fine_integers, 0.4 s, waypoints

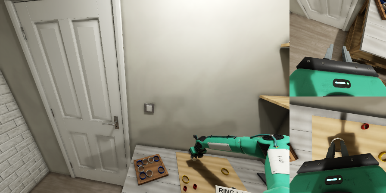R 535 -660 844, 24 -7 -97, -27 -96 1, 19. L 434 188 863, 63 -27 -73, -40 -91 -1, 30. Base. Camera 139 -40 1604, 85 -38 -35, -41 -91 0
53475,-65998,84433,30487,-4111,3924,1920,43424,18835,86304,27365,-5851,10848,2990,0,0,0

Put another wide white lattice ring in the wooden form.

55330,-55512,84356,31155,307,4004,2241,43453,18857,86301,27363,-5850,10854,2990,-1,4,3
